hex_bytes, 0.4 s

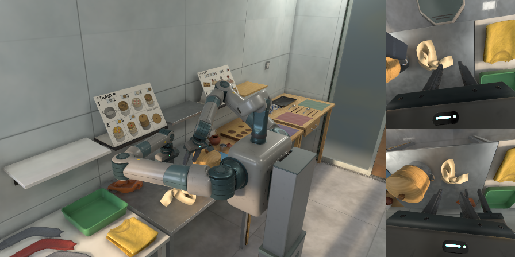R -9 833 1442, -26 91 33, -79 0 -61, 54. L -131 928 1422, 1 100 0, -63 0 -78, 50. Base. Camera 1126, 1 40 92, 100 -1 0

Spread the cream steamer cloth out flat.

8008008008008008009497F07B78028008008009C67E88517FF
